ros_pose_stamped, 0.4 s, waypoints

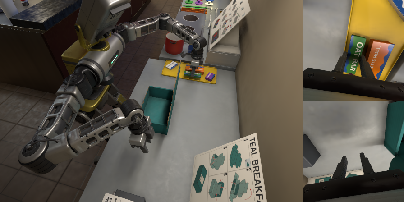R 370 -327 125, 21 0 -98, -2 100 0, 36. L 497 286 42, 0 0 -100, 2 100 0, 35. Base. Camera 476 -637 753, -18 64 -74, 96 27 0
right_pose: {position: {x: 0.3697, y: -0.3266, z: 0.1253}, orientation: {x: -0.011, y: 0.994, z: 0.001, w: 0.104}}
right_gripper: {position: 0.0355}
left_pose: {position: {x: 0.4973, y: 0.2855, z: 0.0416}, orientation: {x: 0.009, y: 1.000, z: -0.001, w: 0.001}}
left_gripper: {position: 0.0346}
base: {forward: 0.0000, left: 0.0000, turn_left: 0.000}

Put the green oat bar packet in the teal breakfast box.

right_pose: {position: {x: 0.3696, y: -0.3266, z: 0.1249}, orientation: {x: -0.011, y: 0.994, z: 0.002, w: 0.105}}
left_pose: {position: {x: 0.4460, y: 0.2521, z: 0.0900}, orientation: {x: 0.006, y: 1.000, z: -0.001, w: 0.001}}
left_gripper: {position: 0.0326}
base: {forward: -0.0005, left: 0.0000, turn_left: 0.000}
